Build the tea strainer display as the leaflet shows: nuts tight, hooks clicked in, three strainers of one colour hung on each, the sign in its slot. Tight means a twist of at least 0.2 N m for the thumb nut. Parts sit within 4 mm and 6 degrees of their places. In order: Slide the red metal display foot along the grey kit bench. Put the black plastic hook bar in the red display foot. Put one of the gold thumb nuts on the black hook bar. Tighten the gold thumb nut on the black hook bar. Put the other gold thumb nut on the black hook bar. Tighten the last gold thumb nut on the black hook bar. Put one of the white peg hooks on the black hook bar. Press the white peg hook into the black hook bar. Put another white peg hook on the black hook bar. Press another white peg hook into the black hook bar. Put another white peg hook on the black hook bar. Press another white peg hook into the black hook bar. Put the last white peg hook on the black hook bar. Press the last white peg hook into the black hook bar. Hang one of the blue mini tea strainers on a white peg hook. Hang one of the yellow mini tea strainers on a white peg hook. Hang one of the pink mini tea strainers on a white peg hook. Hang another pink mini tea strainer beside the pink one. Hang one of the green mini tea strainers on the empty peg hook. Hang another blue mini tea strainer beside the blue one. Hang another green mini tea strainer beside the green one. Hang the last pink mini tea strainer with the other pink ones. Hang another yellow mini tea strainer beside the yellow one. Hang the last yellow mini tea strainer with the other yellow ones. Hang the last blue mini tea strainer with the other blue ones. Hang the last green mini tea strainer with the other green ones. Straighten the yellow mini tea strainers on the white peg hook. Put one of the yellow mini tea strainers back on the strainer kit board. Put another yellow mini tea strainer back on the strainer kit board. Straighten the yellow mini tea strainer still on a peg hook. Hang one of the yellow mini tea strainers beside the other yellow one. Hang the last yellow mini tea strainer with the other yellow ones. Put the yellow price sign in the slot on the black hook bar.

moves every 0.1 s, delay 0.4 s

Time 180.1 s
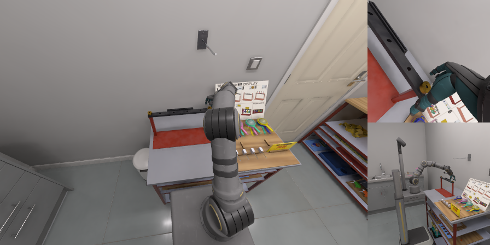C547 R543627399500600500466500594057t513491604i513584605m505536562e527562304 E492547

Rt500513499i501489496m500500498
R500499500500497500500t500501498i500499498m500501500
Rt500503499i501496499
Rt500495497i500499501m500500501
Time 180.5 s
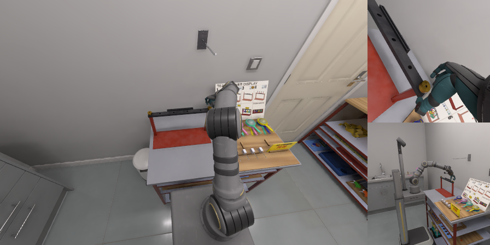C547 R543627399500600500457500590035t513506595i513570593m505536562e529562306 E492547

Rt500501497
hold
hold
Rt500504499
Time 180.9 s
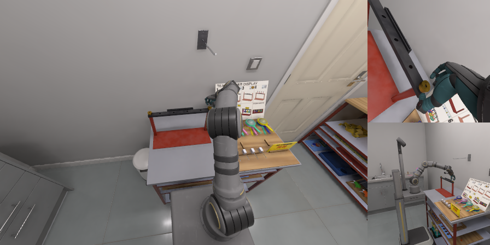C547 R543627399500600500454500589027t513512593i513566591m505537562e530563306 E492547

Rt500503499i500498499
R501501500t500507499i501493498m500500498
R501504500t500501500i500499500m500500501
R501507500t501504499i501495499m500500499
R500507500t501499500i500499501m500500501
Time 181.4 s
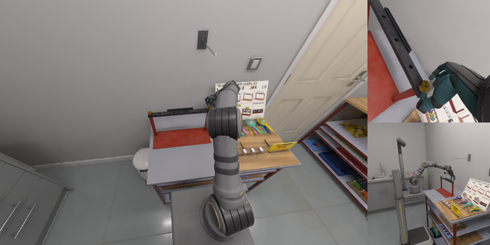C547 R543627399500600500454500589023t513514591i514563592m506536562e530563306 E492547

Rt501505501i500496501
Rt501508501i500496501
Rt501507500i501496500
Rt500500499
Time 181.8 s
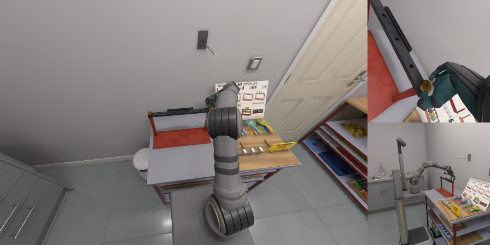C547 R543628399500600500454500589017t513518590i514558591m506536562e530563307 E492547

Rt500509496i502489495m500500498
Rt501517492i503481489m500500497
R501500500500501500500t502522489i504479486
R501500500500508500500m500500497
R500500500500515500500t502524488i503477485m500500497
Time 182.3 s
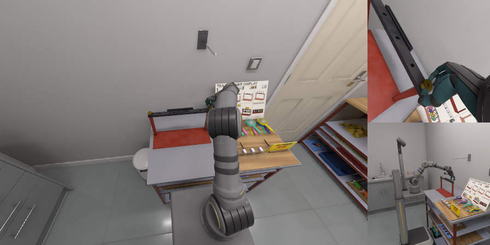C547 R543629399500600500454500589013t514521591i515556592m506536562e530563307 E492547

R500500500500522500500e485495491
R501500500500525501500m500500497
R501500500500526500500t505521489i504478487
R502500500500526500500t506523487i504477485m500500498
